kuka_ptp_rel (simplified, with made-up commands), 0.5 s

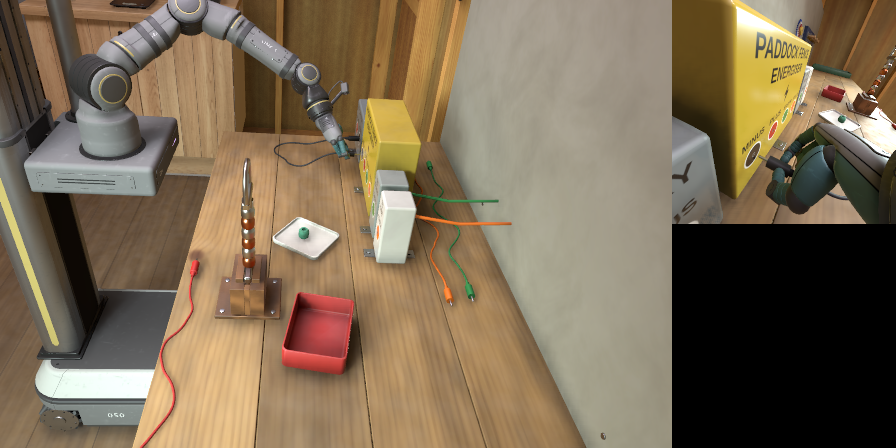R joints -46 56 -51 85 -7 34 124, 629 -10 48, 53 1 -85, 1 -100 0, 3, tips 15 27 90, 15 48 92, 6 38 52. Torso joints 518. Base. Camera 487 -1123 644, 9 81 -58, 100 -6 8

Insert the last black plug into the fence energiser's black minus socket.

PTP_REL {A1 0.45, A2 0.63, A3 -0.04, A4 -0.43, A5 -0.08, A6 -1.70, A7 0.07}
GRIP(0.0)
